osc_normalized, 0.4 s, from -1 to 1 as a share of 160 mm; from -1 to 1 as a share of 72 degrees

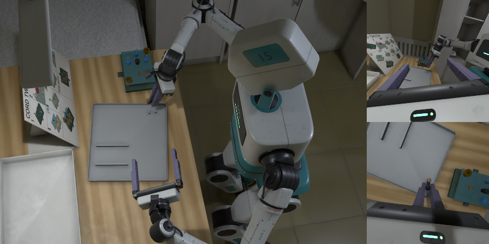R 415 -230 77, 26 5 -97, 19 -98 0, 17. L 438 108 259, 2 -99 -10, -94 -6 33, 128. Base. Camera 491 847 1814, -9 -49 -87, -99 10 5

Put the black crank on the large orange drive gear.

[0.054, -0.146, 0.095, 0.000, 0.001, 0.220, 0.99, 0.000, 0.000, 0.000, 0.000, 0.000, 0.000, -1.00, 0.000, 0.000, 0.000]
